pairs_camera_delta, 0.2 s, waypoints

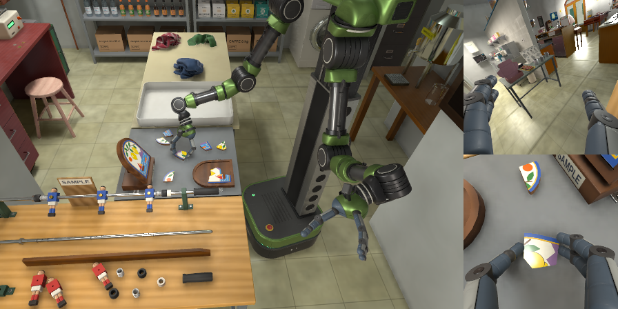R -252 -5 1506, -27 94 20, -95 -30 13, 50, tips 0 -34 145, 12 32 146, -12 34 147. L 247 213 745, -57 68 -47, -71 -13 69, 126, tips 0 75 145, 12 -74 147, -12 -74 147. Base. Camera 1082, 4 -71 -70

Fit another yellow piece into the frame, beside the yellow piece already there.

R: position x=+5 y=-9 z=-12 rotation rx=+0.0 ry=-0.1 rz=+0.1 grip=-17 thumb thumb_x=+0 thumb_y=+4 thumb_z=+0 index index_x=+0 index_y=-3 index_z=+0 middle middle_x=+0 middle_y=-4 middle_z=+0 | L: position x=+0 y=+1 z=+0 | base forward=+0 left=+0 turn_left=+0.0
